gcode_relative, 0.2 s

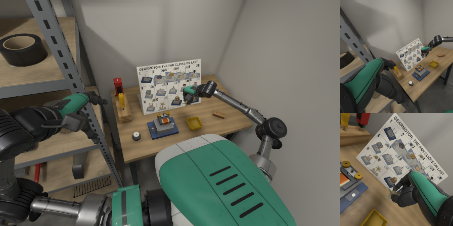R 581 -150 156, 6 -3 -100, 94 32 5, 2, tips 15 34 124, 16 58 126, 6 44 66, -10 42 58, -22 41 53. L 278 255 457, 14 -37 -92, -96 17 -22, 96, tips 15 12 123, 21 -106 124, 4 -106 125, -13 -107 122, -28 -104 102. Base. Camera -25 159 850, 59 -21 -77, -21 -97 11

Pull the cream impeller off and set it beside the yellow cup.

T1 G91 G1 X11.5 Y-20.6 Z-0.5 A0.4 B-0.4 C-7.6 S0.0
